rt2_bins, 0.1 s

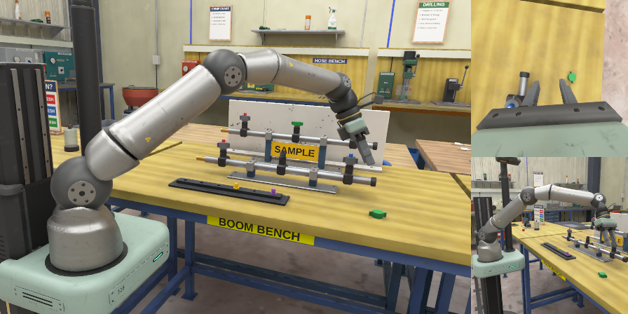R 593 488 133, 48 -1 -88, 18 -98 10, 40. Base. Camera 559 -529 372, -32 91 -25, 94 34 4

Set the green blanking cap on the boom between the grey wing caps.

0 132 119 123 126 137 137 162 128 128 128
